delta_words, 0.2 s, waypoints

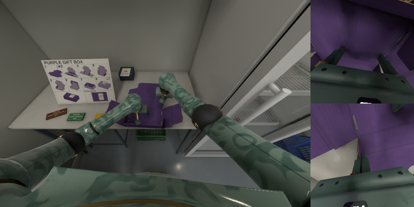R 55 561 475, -4 98 18, -100 -6 6, 2. L -102 590 391, 2 94 35, -100 0 7, 100. Base. Head 5 52. Camera 1467, 0 78 62, 100 0 0

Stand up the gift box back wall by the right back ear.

R left 1 up 2 near 2 tipaway 0 close 2 L left 1 down 13 tipnear 1 open 1 B500500500 E501500
